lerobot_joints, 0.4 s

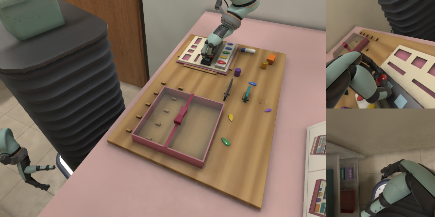R joints -27 13 -19 64 -143 1 -78, 135 -235 552, 67 57 -47, -5 -60 -80, 81, tips 13 -10 103, 18 89 104, 3 90 105. L joints 24 70 -42 83 138 -85 -61, 347 380 843, -19 0 -98, -4 100 1, 7, tips 15 -25 91, 15 -50 92, 6 -38 53. Torso joints 314. Base. Camera 661 -176 1255, -47 48 -74, 74 68 -2
{"right_j1.pos": -27.3, "right_j2.pos": 12.8, "right_j3.pos": -19.5, "right_j4.pos": 64.0, "right_j5.pos": -142.7, "right_j6.pos": 0.7, "right_j7.pos": -78.3, "right_grip.pos": 100, "right_thumb_x.pos": 12.7, "right_thumb_y.pos": -10.5, "right_thumb_z.pos": 103.3, "right_index_x.pos": 17.8, "right_index_y.pos": 89.1, "right_index_z.pos": 104.2, "right_middle_x.pos": 3.4, "right_middle_y.pos": 89.7, "right_middle_z.pos": 105.3, "left_j1.pos": 23.7, "left_j2.pos": 70.1, "left_j3.pos": -41.7, "left_j4.pos": 83.1, "left_j5.pos": 138.4, "left_j6.pos": -85.1, "left_j7.pos": -60.7, "left_grip.pos": 8, "left_thumb_x.pos": 14.9, "left_thumb_y.pos": -25.0, "left_thumb_z.pos": 90.8, "left_index_x.pos": 15.0, "left_index_y.pos": -50.5, "left_index_z.pos": 91.8, "left_middle_x.pos": 5.7, "left_middle_y.pos": -38.0, "left_middle_z.pos": 52.7, "t1.pos": 314.4, "forward.pos": 0.0, "left.pos": 0.0, "turn_left.pos": 0.0}

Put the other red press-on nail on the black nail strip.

{"right_j1.pos": -27.3, "right_j2.pos": 12.8, "right_j3.pos": -19.4, "right_j4.pos": 64.0, "right_j5.pos": -142.8, "right_j6.pos": 0.7, "right_j7.pos": -78.4, "right_grip.pos": 100, "right_thumb_x.pos": 12.6, "right_thumb_y.pos": -10.3, "right_thumb_z.pos": 103.3, "right_index_x.pos": 17.8, "right_index_y.pos": 89.0, "right_index_z.pos": 104.3, "right_middle_x.pos": 3.4, "right_middle_y.pos": 89.6, "right_middle_z.pos": 105.3, "left_j1.pos": 22.0, "left_j2.pos": 71.2, "left_j3.pos": -40.7, "left_j4.pos": 82.4, "left_j5.pos": 139.5, "left_j6.pos": -84.6, "left_j7.pos": -61.8, "left_grip.pos": 0, "left_thumb_x.pos": 15.1, "left_thumb_y.pos": -34.0, "left_thumb_z.pos": 86.6, "left_index_x.pos": 16.3, "left_index_y.pos": -41.8, "left_index_z.pos": 87.3, "left_middle_x.pos": 5.7, "left_middle_y.pos": -38.0, "left_middle_z.pos": 52.6, "t1.pos": 314.4, "forward.pos": 0.0, "left.pos": 0.0, "turn_left.pos": 0.0}
